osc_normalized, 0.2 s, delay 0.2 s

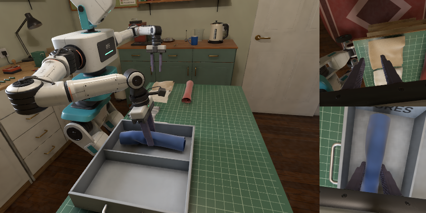R 444 -372 44, 17 -1 -99, -6 -100 0, 40. L 345 286 110, -1 -20 -98, 100 -6 0, 45. Base. Camera 589 -904 508, -17 85 -50, 98 17 -5

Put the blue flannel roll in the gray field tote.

[0.001, 0.053, -0.028, 0.000, 0.000, 0.000, 0.45, 0.000, 0.000, 0.000, 0.000, 0.000, 0.000, 0.30, 0.000, 0.000, 0.000]
